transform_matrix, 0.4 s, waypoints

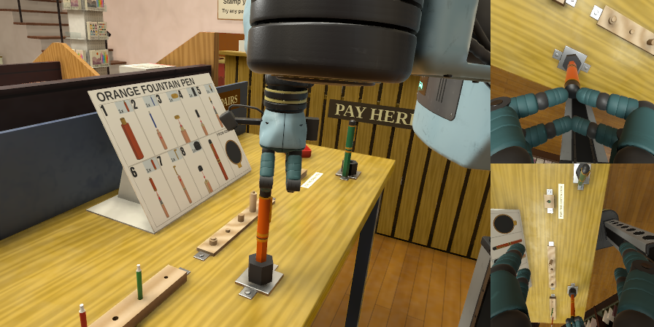R 250 -299 330, 0 0 -100, -97 26 0, 112, tips 19 -66 131, 19 66 131, -19 66 131, -19 -66 131. L 338 91 156, 0 0 -100, 9 -100 0, 7, tips 19 12 109, 19 -12 109, -19 -6 107, -19 5 108. Base. Camera 305 626 397, 15 -93 -34, -98 -17 4
right matrix: -0.259 -0.966 0.000 0.250 -0.966 0.259 0.000 -0.299 0.001 0.000 -1.000 0.330; gripper: 0.112; thumb: 0.019 -0.066 0.131; index: 0.019 0.066 0.131; middle: -0.019 0.066 0.131; ring: -0.019 -0.066 0.131
left matrix: 0.996 0.088 0.004 0.338 0.088 -0.996 -0.002 0.091 0.003 0.002 -1.000 0.156; gripper: 0.007; thumb: 0.019 0.012 0.109; index: 0.019 -0.012 0.109; middle: -0.019 -0.006 0.107; ring: -0.019 0.005 0.108
base: 0.000 0.000 0.000

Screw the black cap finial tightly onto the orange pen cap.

right matrix: -0.259 -0.966 0.000 0.250 -0.966 0.259 -0.001 -0.299 0.001 0.000 -1.000 0.330
left matrix: 0.558 -0.830 -0.001 0.345 -0.830 -0.558 -0.003 0.109 0.002 0.002 -1.000 0.155; gripper: 0.000; thumb: 0.019 0.007 0.105; index: 0.019 -0.003 0.103; middle: -0.019 0.000 0.103; ring: -0.019 -0.001 0.103
